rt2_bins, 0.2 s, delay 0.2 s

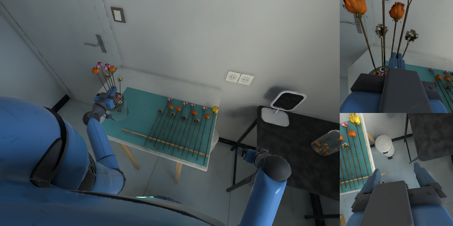R 459 -220 179, 53 0 -85, 0 -100 0, 94. L 547 553 220, 99 13 -7, 13 -99 -4, 4. Base. Head 22 54. Camera 98 27 834, 55 22 -81, 37 -93 0

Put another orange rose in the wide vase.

0 128 128 128 128 128 128 0 126 128 128 128 128 128 207 128 128 128 128 128
